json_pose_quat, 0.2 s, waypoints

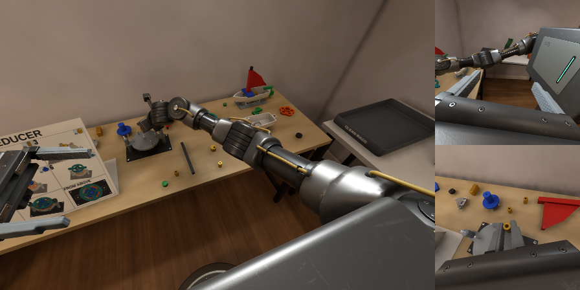R 773 61 104, 65 38 -66, 51 -86 0, 15. L 335 145 369, -17 -97 -15, -98 18 -5, 110. Base. Camera 124 -27 618, 62 -23 -75, -35 -94 0
{"right": {"position": [0.773, 0.061, 0.104], "rotation": [0.108, -0.878, -0.239, -0.401], "gripper": 0.015}, "left": {"position": [0.335, 0.145, 0.369], "rotation": [0.486, 0.473, -0.593, 0.434], "gripper": 0.110}, "base": [0.000, 0.000, 0.000]}

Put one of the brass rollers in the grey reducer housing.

{"right": {"position": [0.773, 0.061, 0.097], "gripper": 0.000}, "left": {"position": [0.335, 0.144, 0.369]}}
